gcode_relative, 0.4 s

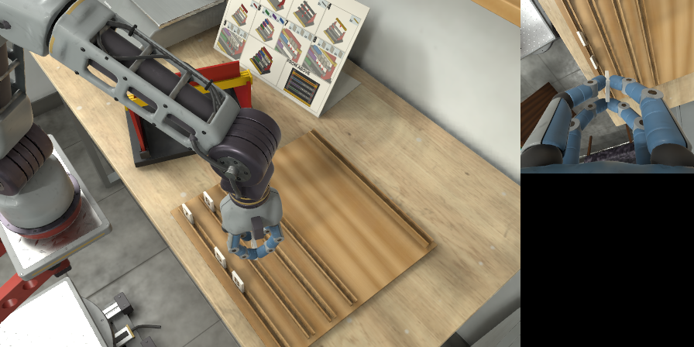R 549 -442 200, 2 -3 -100, 92 -40 3, 1, tips 19 -7 146, 18 9 146, -18 5 146, -18 -6 145. Base. Camera 332 -745 900, 36 47 -80, 79 -61 0

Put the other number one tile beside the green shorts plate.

G91 G1 X20.9 Y80.4 Z42.7 A-0.3 B-1.2 C-12.5 S0.0
